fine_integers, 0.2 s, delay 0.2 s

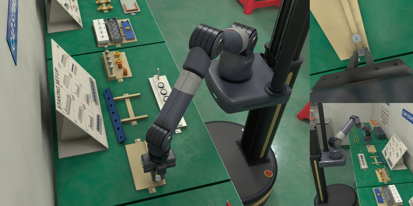R 509 391 831, 1 0 -100, -100 -1 -1, 22. Base. Camera 698 1082 1925, -18 -68 -71, -97 25 0
50874,39098,83071,-22213,22078,-108,2153,0,0,0

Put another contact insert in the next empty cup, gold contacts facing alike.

50836,39016,84272,-22214,22076,-117,34,-1,1,6
